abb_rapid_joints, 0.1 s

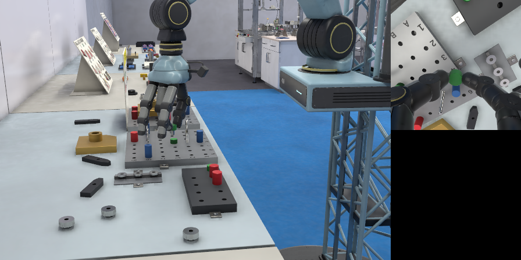R joints -25 24 3 121 -2 34 -28, 538 255 131, 0 1 -100, 53 85 1, 17, tips 0 -22 176, 30 95 176, 0 18 178, -30 95 176. Torso joints 537. Base. Camera 522 1415 427, -4 -96 -27, -100 4 -1
MoveAbsJ [-25.2,24.3,3.2,121.4,-1.6,34.0,-28.3], vmax, fine, tool0;
g_MoveTo 16.7;
Set_thumb [0.0,-21.6,175.8];
Set_index [30.3,95.4,175.8];
Set_middle [0.0,18.4,177.6];
Set_ring [-30.3,95.2,175.8];
Set_torso [536.7];
Set_base [0.0,0.0,0.0];

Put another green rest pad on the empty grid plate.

MoveAbsJ [-19.1,24.2,2.8,121.6,-1.8,34.1,-34.4], vmax, fine, tool0;
g_MoveTo 1.7;
Set_thumb [0.0,-14.3,173.5];
Set_index [30.3,95.0,175.9];
Set_middle [0.0,7.4,173.6];
Set_ring [-30.3,94.8,176.0];
Set_base [0.2,0.0,0.0];
